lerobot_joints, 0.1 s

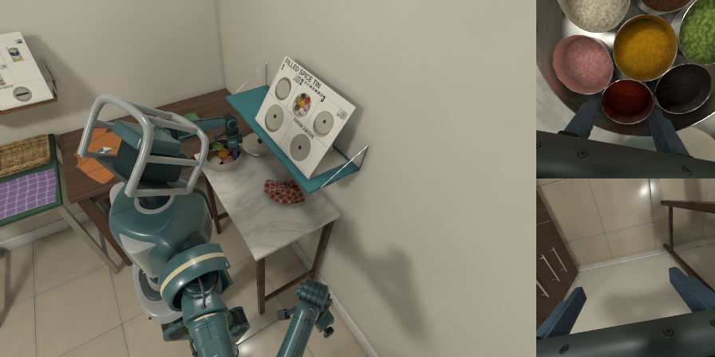R joints 89 102 -87 135 86 -83 33, 302 -388 204, 17 0 -99, 0 100 0, 110. L joints 48 65 -57 70 78 -76 -26, 474 508 46, 6 -3 -100, 46 89 0, 61. Torso joints 427. Base. Camera 46 -544 1084, 35 58 -74, 86 -51 1
{"right_j1.pos": 89.1, "right_j2.pos": 101.9, "right_j3.pos": -87.5, "right_j4.pos": 135.2, "right_j5.pos": 86.2, "right_j6.pos": -82.8, "right_j7.pos": 33.3, "right_grip.pos": 100, "left_j1.pos": 48.4, "left_j2.pos": 64.8, "left_j3.pos": -56.5, "left_j4.pos": 69.9, "left_j5.pos": 78.1, "left_j6.pos": -76.0, "left_j7.pos": -26.4, "left_grip.pos": 55, "t1.pos": 426.7, "forward.pos": 0.0, "left.pos": 0.0, "turn_left.pos": 0.0}

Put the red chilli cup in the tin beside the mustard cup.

{"right_j1.pos": 89.1, "right_j2.pos": 101.8, "right_j3.pos": -87.4, "right_j4.pos": 135.2, "right_j5.pos": 86.2, "right_j6.pos": -82.9, "right_j7.pos": 33.4, "right_grip.pos": 100, "left_j1.pos": 48.4, "left_j2.pos": 64.4, "left_j3.pos": -56.8, "left_j4.pos": 69.5, "left_j5.pos": 77.6, "left_j6.pos": -76.0, "left_j7.pos": -25.7, "left_grip.pos": 64, "t1.pos": 426.5, "forward.pos": 0.0, "left.pos": 0.0, "turn_left.pos": 0.0}
